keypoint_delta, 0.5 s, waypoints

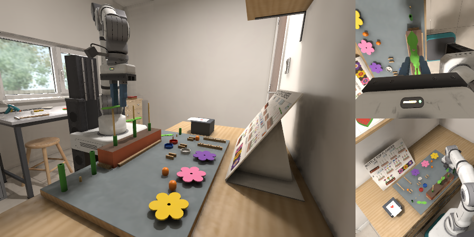R -194 67 541, -1 100 -3, -90 0 43, 25. Camera 281, 0 21 98, 100 -2 0

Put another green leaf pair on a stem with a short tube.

R500531501496500501504500497
